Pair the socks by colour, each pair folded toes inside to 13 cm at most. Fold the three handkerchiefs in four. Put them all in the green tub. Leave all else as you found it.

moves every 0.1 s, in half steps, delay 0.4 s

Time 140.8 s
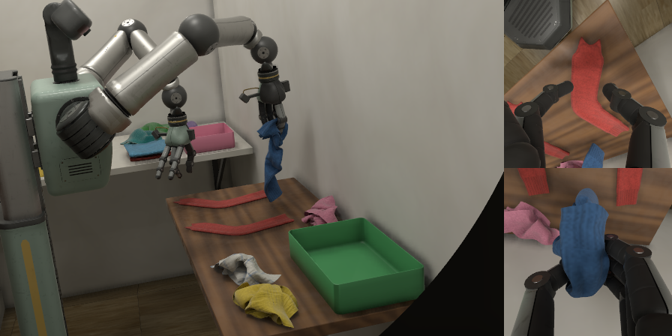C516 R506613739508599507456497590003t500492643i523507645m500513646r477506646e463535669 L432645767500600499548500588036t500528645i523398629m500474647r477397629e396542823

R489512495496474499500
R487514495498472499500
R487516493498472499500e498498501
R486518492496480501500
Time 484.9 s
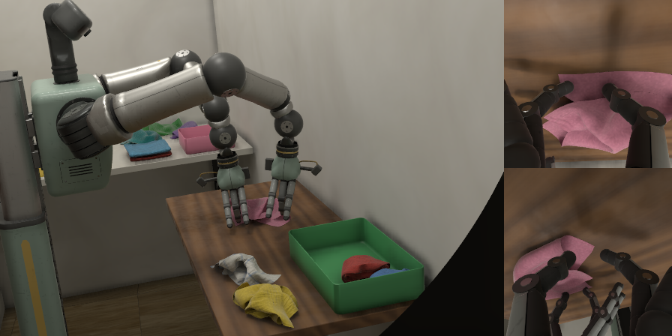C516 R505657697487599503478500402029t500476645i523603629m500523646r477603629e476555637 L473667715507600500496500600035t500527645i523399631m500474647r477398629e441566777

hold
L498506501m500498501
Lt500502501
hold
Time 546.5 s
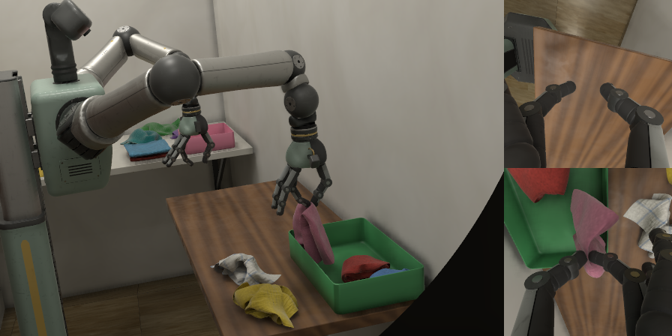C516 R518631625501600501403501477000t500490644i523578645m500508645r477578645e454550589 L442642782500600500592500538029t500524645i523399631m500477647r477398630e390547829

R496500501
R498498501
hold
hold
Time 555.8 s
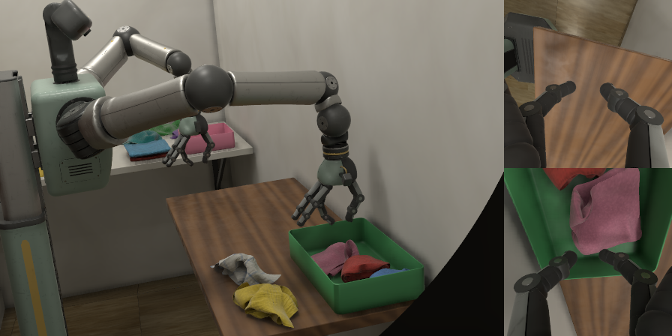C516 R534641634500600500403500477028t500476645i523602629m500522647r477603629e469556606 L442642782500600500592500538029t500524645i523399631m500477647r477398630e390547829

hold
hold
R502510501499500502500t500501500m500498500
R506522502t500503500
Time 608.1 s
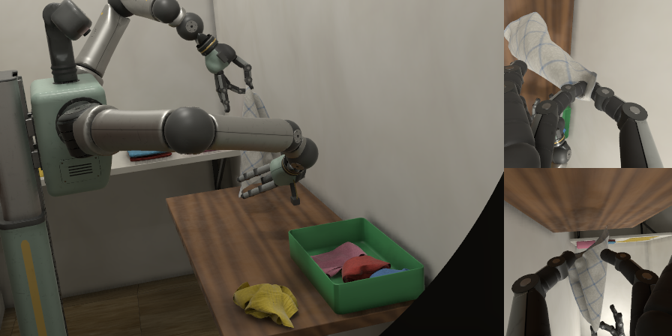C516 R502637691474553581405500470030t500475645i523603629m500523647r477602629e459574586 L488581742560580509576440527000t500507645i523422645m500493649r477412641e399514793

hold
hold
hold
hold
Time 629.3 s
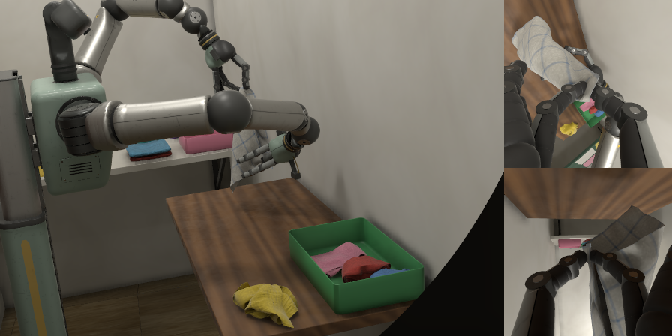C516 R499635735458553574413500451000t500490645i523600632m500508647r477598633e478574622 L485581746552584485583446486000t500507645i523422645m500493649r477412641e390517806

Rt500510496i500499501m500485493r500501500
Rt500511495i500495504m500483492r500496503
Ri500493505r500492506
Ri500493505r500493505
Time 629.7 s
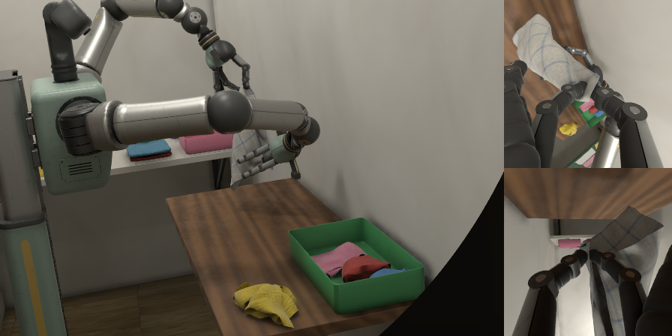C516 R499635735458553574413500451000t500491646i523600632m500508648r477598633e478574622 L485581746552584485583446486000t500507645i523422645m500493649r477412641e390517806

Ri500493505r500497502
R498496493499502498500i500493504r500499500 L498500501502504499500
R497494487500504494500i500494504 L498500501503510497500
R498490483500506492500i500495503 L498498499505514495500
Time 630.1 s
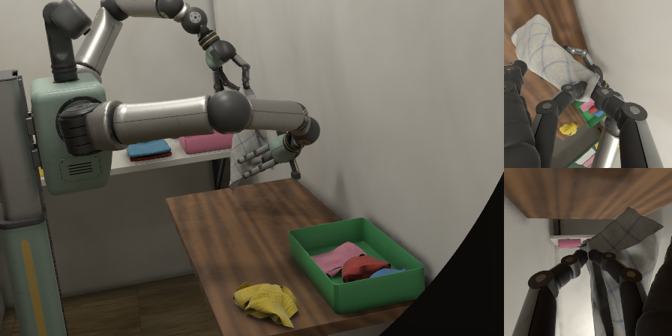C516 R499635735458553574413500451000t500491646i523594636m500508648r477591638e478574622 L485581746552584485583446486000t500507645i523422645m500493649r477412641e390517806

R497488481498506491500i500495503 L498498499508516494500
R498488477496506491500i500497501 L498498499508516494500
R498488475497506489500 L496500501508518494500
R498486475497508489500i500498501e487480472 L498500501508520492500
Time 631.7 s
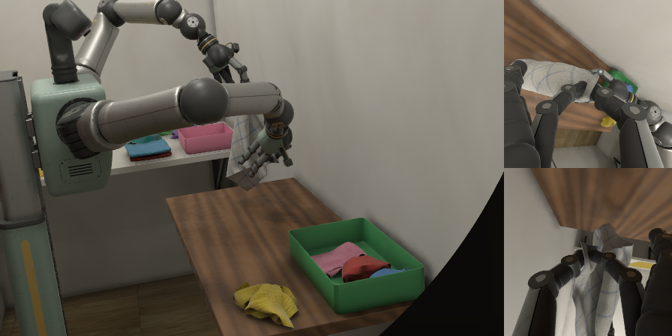C516 R501625717494569573408524469000t500491646i523578645m500508648r477589640e466560599 L486582747559576473547441434000t500507645i523422645m500493649r477412641e384523815

R504474476483510485500 L501510504513532483500
R503472480483508485500 L501510504511530480500
R503472480483508487500 L501512502511528480500
R501472482484510490500 L501512504512526478500
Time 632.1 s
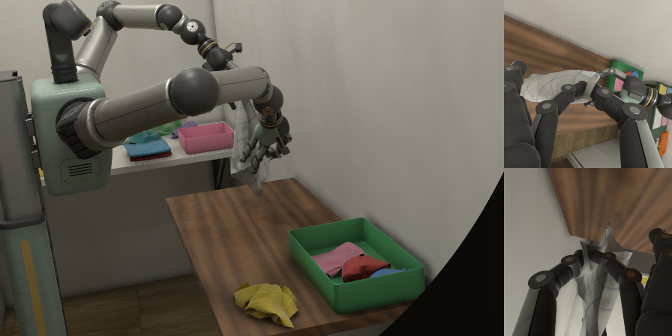C516 R503620710507576565409532472000t500491646i523578645m500508648r477589640e462555596 L487584748561571465522442421000t500507645i523422645m500493649r477412641e382527820

R503472482484510490500 L501512504510526478500e494520517
R502472484483508487500 L501514504510526478500
R502474486483508487500 L501516504512528478500
R501476488484508490500 L501516504512526478500
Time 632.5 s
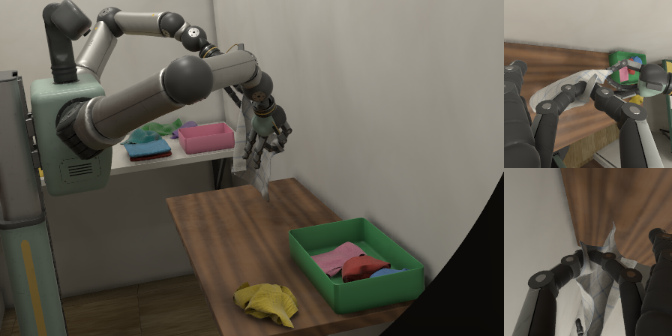C516 R504615705519582554411537474000t500491646i523578645m500508648r477589640e460548598 L488586748562566457496449414000t500507645i523422645m500493649r477412641e381533824

R501476490484508492500e492462529 L503514503510526478500e503536519
R500476492486508492500 L502514501510524478500e505542522
R500478494487506495500 L501514502510520478500e503538519
R500480494488504499500 L501514502510520478500
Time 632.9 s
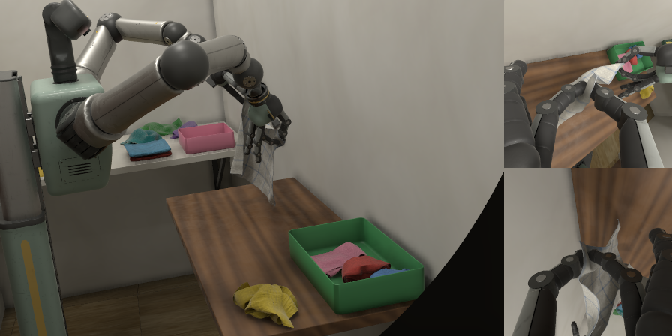C516 R506610701529586542413542475000t500491646i523578645m500508648r477589640e459541602 L488590749563560450471458414000t500507645i523422645m500493649r477412641e380537828

R500482494490504499500 L501514502510520478500
R499484496490504497500 L502512501509518480500
R499484496490504497500 L500514500507516479500
R499484496490504497500 L499512502507516481500
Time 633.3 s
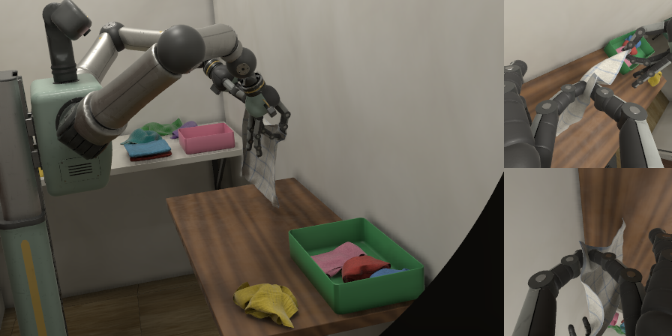C516 R506605700535588532413543475000t500491646i523578645m500508648r477589640e458534607 L489593749563553443451471418000t500507645i523422645m500493649r477412641e380545832

R499486498490504497500 L499512502508514484500
R499488498492504498500 L502510501508514486500
R499488498494502498500 L500510500505512487500
R499490498494502500500 L500508500505510487500
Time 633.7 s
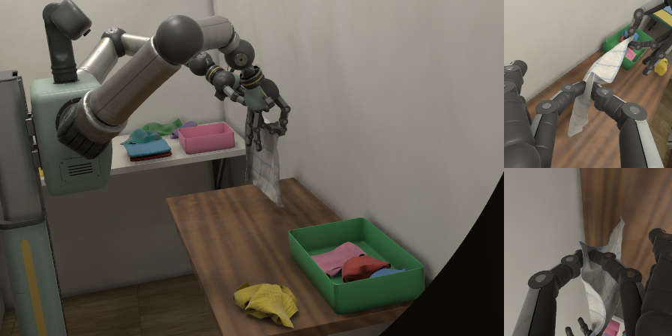C516 R507602698537590524413542474000t500491646i523578645m500508648r477589640e457530612 L490596750563547438437485424000t500507645i523422645m500493649r477412641e379550834

R496492499494502500500 L500506500505508489500
hold
L498500499501502498500
R499498498 L499498498
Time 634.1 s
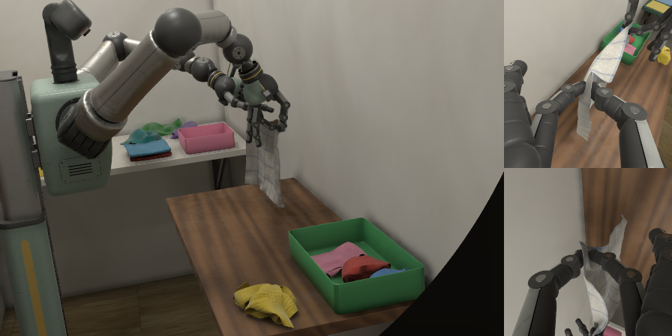C516 R507600698538591518413542474000t500491646i523578645m500508648r477589640e456527616 L490598750561544434428496430000t500507645i523422645m500493649r477412641e380552835

hold
hold
hold
L499498498
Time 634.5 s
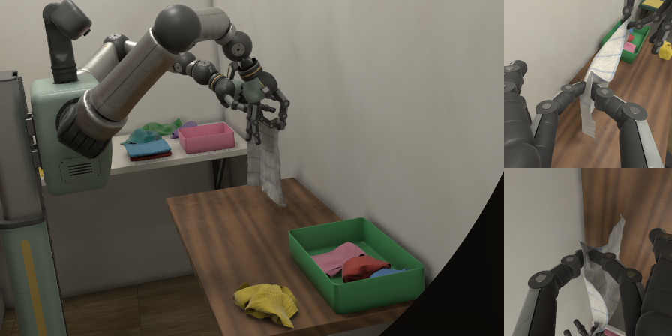C516 R507599698538591516413541474000t500491646i523578645m500508648r477589640e456526617 L491599750561542433426500433000t500507645i523422645m500493649r477412641e380553835

L499498496
hold
hold
hold
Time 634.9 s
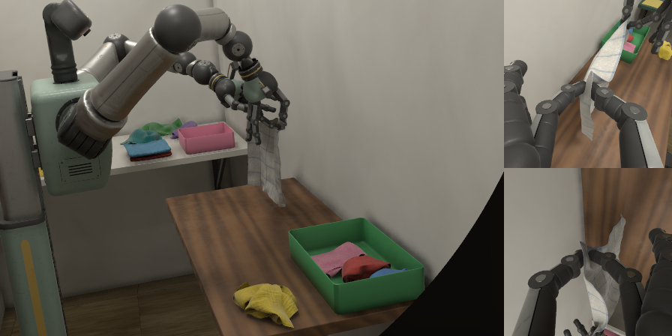C516 R507599698538591516413541474000t500491646i523578645m500508648r477589640e456526617 L491599750561542433426500433000t500507645i523422645m500493649r477412641e380553835

hold
R499502498501500502500 L499502498
R502508494503500505500 L498508499499498498500
R502512492506498508500 L498514499497498497500
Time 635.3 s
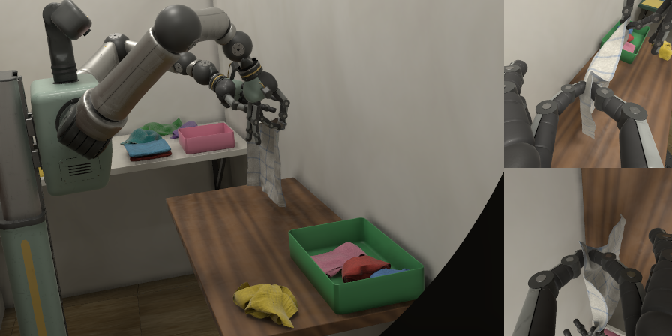C516 R507599698538591516413541474000t500491646i523578645m500508648r477589640e456526617 L491599750561542433426500433000t500507645i523422645m500493649r477412641e380553835

R503512490505498512500 L498516499497498497500
R503512490505498512500 L498516499497498497500
R504512493505498512500 L499518502497496497500e504506501
R502510492506498510500 L500514500e507498498
R502508494504498507500 L498510499499498498500e507494496
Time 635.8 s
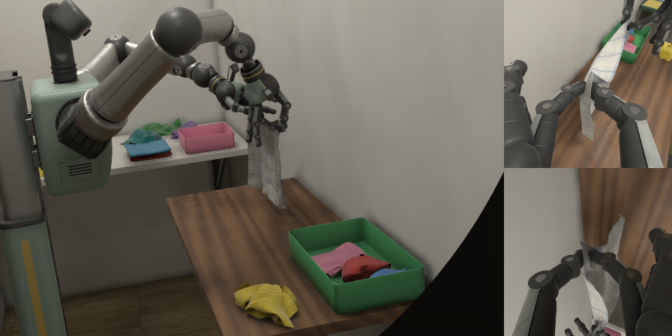C516 R507601697534592519411538474000t500491646i523578645m500508648r477589640e457529615 L491602750562541433427500432000t500507645i523422645m500493649r477412641e380555835

hold
hold
hold
hold
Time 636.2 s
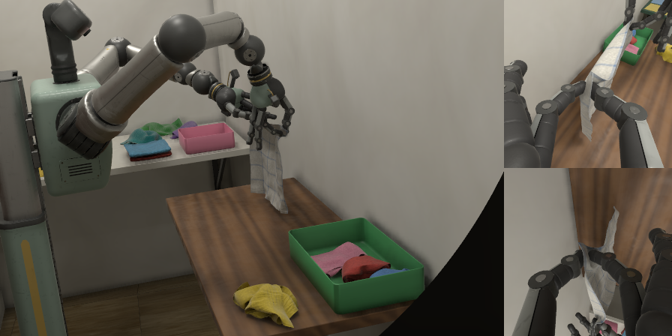C516 R508604696526594522409531474000t500491646i523578645m500508648r477589640e459532612 L491605750564538434428500430000t500507645i523422645m500493649r477412641e381555835

hold
hold
hold
hold
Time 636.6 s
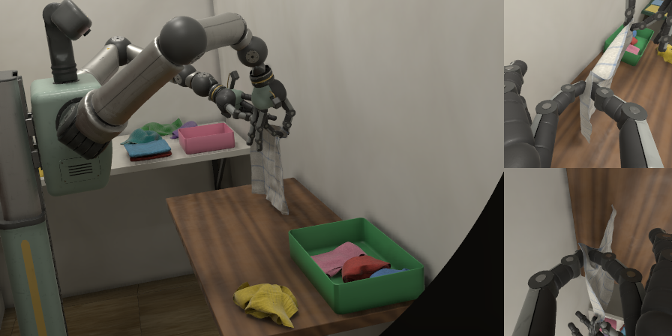C516 R508604696525594523408531474000t500491646i523578645m500508648r477589640e459532612 L491606751565538434429500430000t500507645i523422645m500493649r477412641e381555835

hold
hold
hold
hold
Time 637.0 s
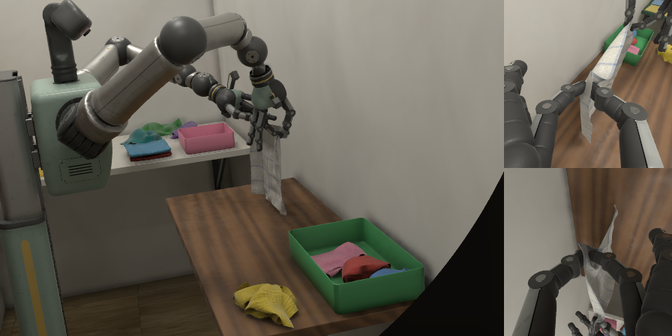C516 R508604696525594523408531474000t500491646i523578645m500508648r477589640e459532612 L491606751565538434429500430000t500507645i523422645m500493649r477412641e381555835

hold
hold
hold
hold
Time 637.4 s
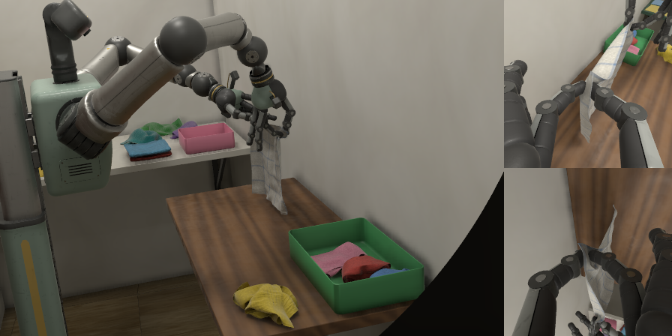C516 R508604696525594523409531474000t500491646i523578645m500508648r477589640e459532612 L491606751565538434429500430000t500507645i523422645m500493649r477412641e381555835

hold
hold
hold
hold
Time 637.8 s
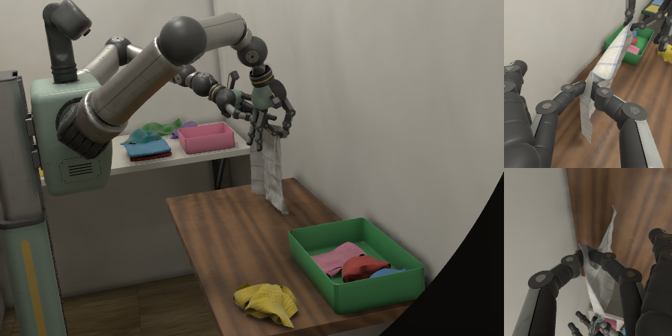C516 R508604696525594523409531474000t500491646i523578645m500508648r477589640e459532612 L491606751565538434429500430000t500507645i523422645m500493649r477412641e381555835

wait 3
R512500503498500499500 L512502503499500502500
R525502507 L523504506499500504500
R529506509496500499500 L527506509500498506500
R521508506496500499500 L521508506500498506500
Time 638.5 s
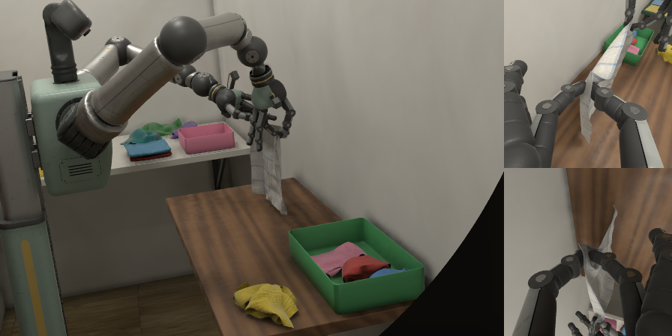C516 R508604696525594523409531474000t500491646i523578645m500508648r477589640e459532612 L491606751565538434429500430000t500507645i523422645m500493649r477412641e381555835

R508508502 L508508502500498506500
R497510497498502499500 L496512499500498506500
R489514495 L489514495500498506500
R485518494 L485516494500498506500
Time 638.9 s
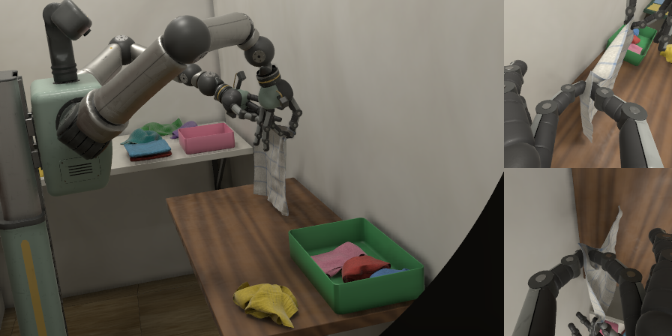C516 R514605698525595520409530473000t500491646i523578645m500508648r477589640e461532617 L497608752564540434429497430000t500507645i523422645m500493649r477412641e385554834

R477514492e498500493 L477514492500498506500
R468510490499500502500 L468510490501500504500e487516509
R458506487497500503500 L458506485501500504500e480516511
R450508485497498503500 L452508485500498506500e479510509
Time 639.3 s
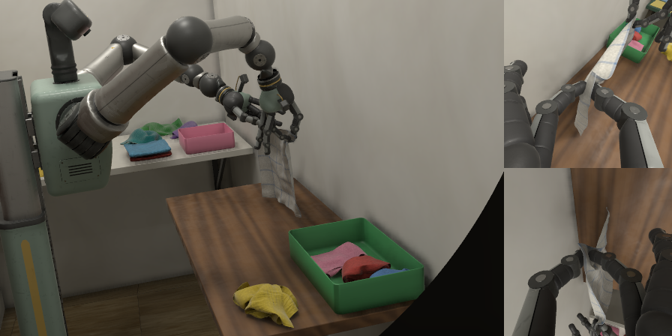C516 R512609697525595519408530474000t500491646i523578645m500508648r477589640e462533617 L495611752562543435430493429000t500507645i523422645m500493649r477412641e386555834

R452510485497500503500 L453508484500498506500
R455512484497500505500 L455512484500500506500
R456516485 L456516485500500506500e483516508
R456520486499500504500 L456518486500498506500e483524510
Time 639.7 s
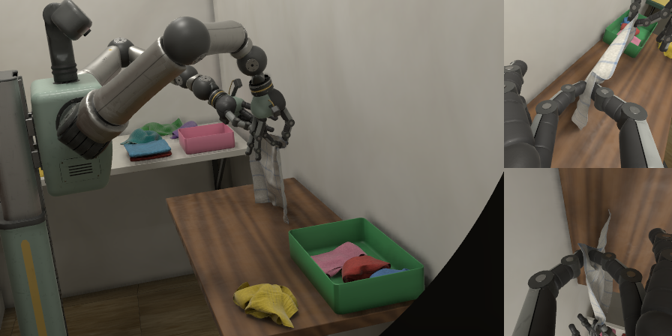C516 R504611695524595518408528473000t500491646i523578645m500508648r477589640e460533613 L487613749561546436431491428000t500507645i523422645m500493649r477412641e381557836

R456522486497500505500 L456522486500498506500
R458524487497500505500 L458524485501500504500
R458528487497500505500 L460530486501500504500
R460532487 L460532486503500505500
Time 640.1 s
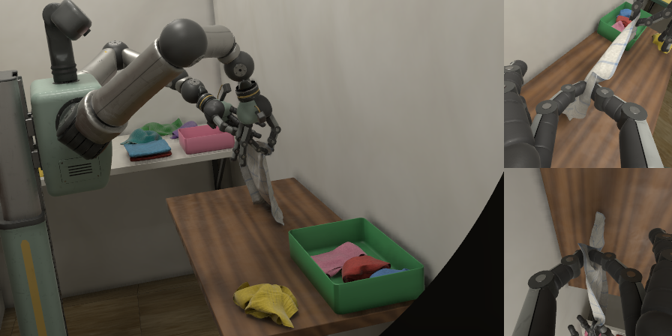C516 R495615692521596516407525472000t500491646i523578645m500508648r477589640e459534610 L478617746560549436433487427000t500507645i523422645m500493649r477412641e377560838

R462534488497500503500 L462534488e490530508
R466536489497500505500 L466534489501500502500
R470536490 L470536490501500502500
R473534491497500503500e508508502 L473534491501500502500
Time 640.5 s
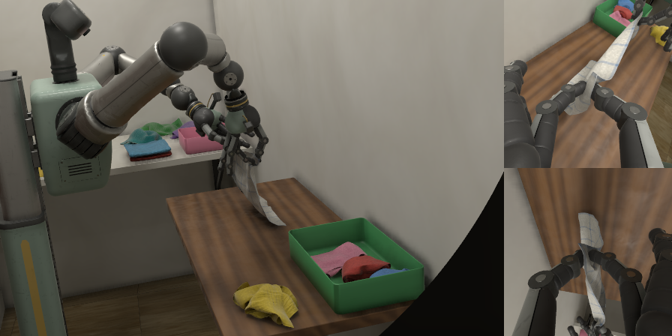C516 R486621689518597514406522472000t500491646i523578645m500508648r477589640e459536608 L469623744558552437433486427000t500507645i523422645m500493649r477412641e374563839

R477532492e507506506 L478532490501500502500e509498498
R481526493499500504500 L480528489501502502500e526460486
R483526494 L484524492503502503500e537430479
R485528494499500502500 L487524495503500503500e537442479
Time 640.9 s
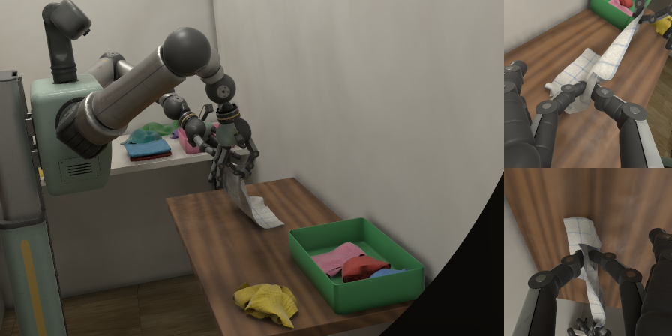C516 R480629687515598512406518471000t500491646i523578645m500508648r477589640e461538608 L462631742557554438434486427000t500507645i523422645m500493649r477412641e372569840

R487526495498500501500 L491522496503498505500
R493514496 L492512498
hold
hold
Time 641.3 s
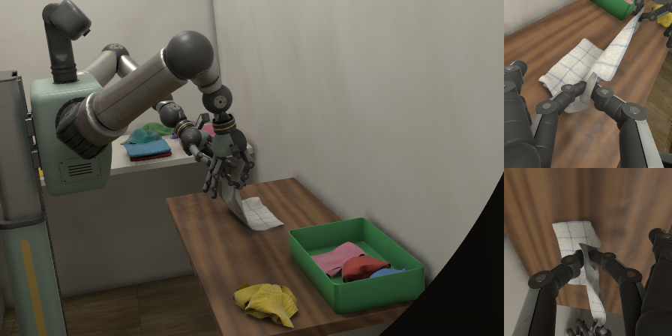C516 R476635686513598511406516471000t500491646i523578645m500508648r477589640e463540609 L459637740556556438434485427000t500507645i523422645m500493649r477412641e378558837

L499498498
hold
hold
hold
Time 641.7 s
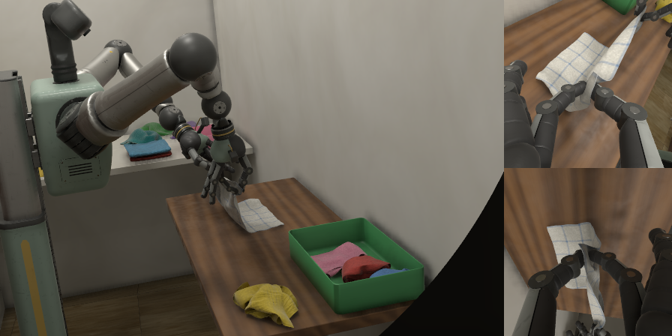C516 R475637686513599510406516471000t500491646i523578645m500508648r477589640e463541609 L458639740555557439434485426000t500507645i523422645m500493649r477412641e379558837

hold
R501506502499500502500 L499506502500498500500
R503512505499500504500 L501514504499496502500
R506518510498500508500 L502518507499494502500
R509520513498500508500 L504520509499492502500
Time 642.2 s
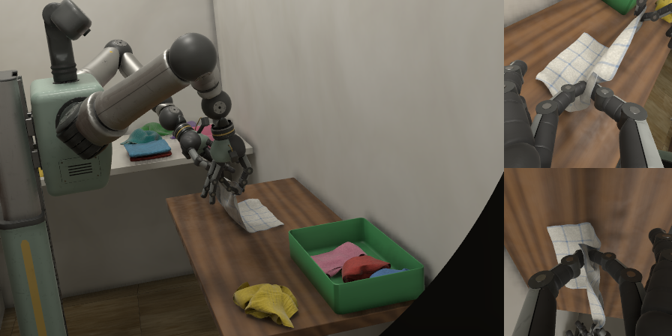C516 R475637686513599510406516471000t500491646i523578645m500508648r477589640e463541609 L458639740555557439434485426000t500507645i523422645m500493649r477412641e379558837

R512524511499498510500 L508524510499492502500
R515528512499498510500 L512526509501492502500
R524532512499500512500 L518528509504492501500
R529534514499500512500 L524528512504492501500
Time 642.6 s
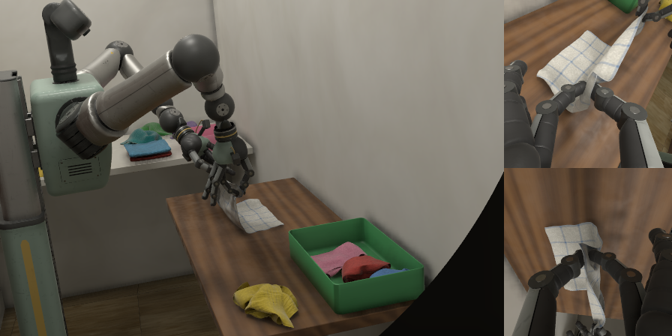C516 R477640687509599509405511471000t500491646i523578645m500508648r477589640e466543613 L459642741556557441437484424000t500507645i523422645m500493649r477412641e381560837

R533536515499500512500 L528530513506492500500e536502489
R535536515499500512500 L529532514506492500500e541502486
R536534513498498514500 L528530513506492500500e539504485
R534534513498496516500 L526528513507492498500e534506488
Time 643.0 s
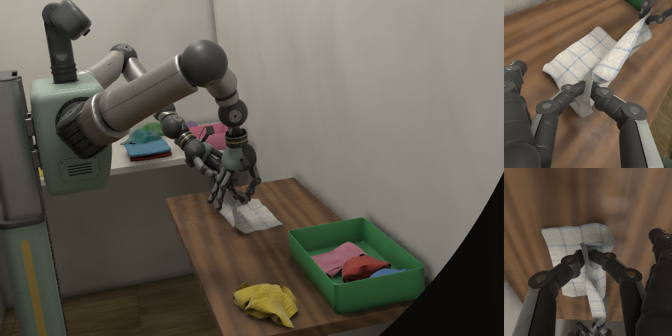C516 R481647690500600508404502470000t500491646i523578645m500508648r477589640e470547618 L463648744559559445442484420000t500507645i523422645m500493649r477412641e385563836

R532532512498496516500 L524526510507494498500e529508491
R530530512498498514500 L522524510508494500500e525518492
R528526511499498512500 L521520507506494500500e517522496
R525524508499496512500 L517518506506496500500e513526497
